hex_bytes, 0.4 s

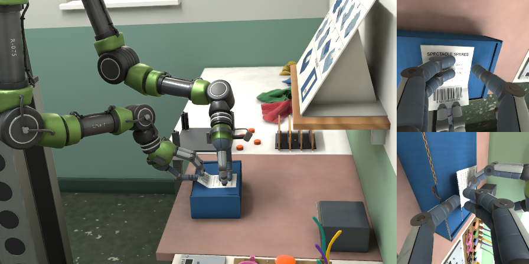R -46 678 1312, 86 51 -8, 51 -86 -5, 3, tips 0 -12 147, 12 8 146, -12 8 147. L 29 685 1285, 2 97 -24, -10 -24 -97, 24, tips 0 22 145, 12 -20 146, -12 -19 146. Base. Camera 776, -3 39 92, 100 7 0

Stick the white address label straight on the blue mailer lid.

7F88497FF800800800CB28007707EA80086C7FF80086C7FF800800800800800800BA78008008008007EE8088007E37FD800800800
